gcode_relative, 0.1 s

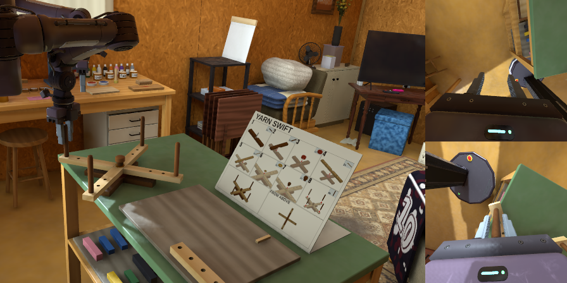R 277 49 117, 0 0 -100, 85 53 0, 28. L 448 388 205, 0 0 -100, -30 -95 0, 52. Base. Camera -64 -1270 647, 55 75 -36, 82 -56 9

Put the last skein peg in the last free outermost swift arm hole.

T1 G91 G1 X0.0 Y0.0 Z0.0 A0.0 B0.0 C0.0 S35.9
